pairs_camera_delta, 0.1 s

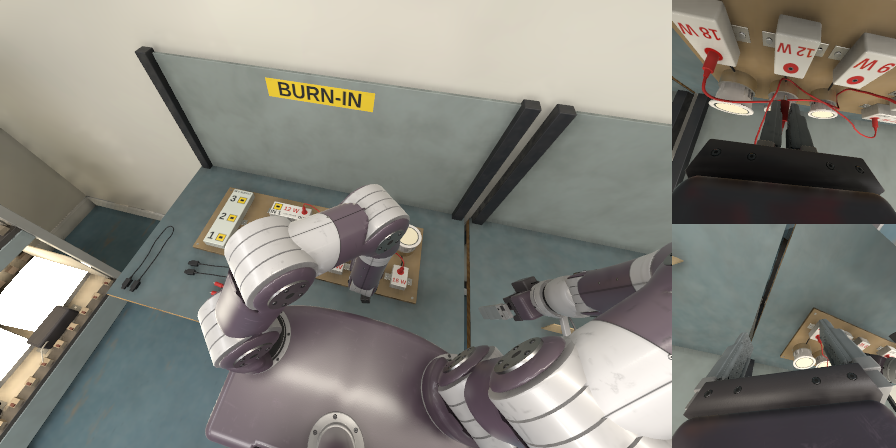R 400 193 629, -8 37 93, -94 29 -19, 94. L 110 103 853, 19 -15 97, -96 -23 16, 13. Base. Camera 897, 0 -54 -84

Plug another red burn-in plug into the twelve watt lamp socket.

R: position x=+0 y=+0 z=+0 | L: position x=+0 y=+18 z=+16 rotation rx=+2.5 ry=+0.2 rz=-1.3 grip=-12 | base forward=+0 left=+0 turn_left=+0.0
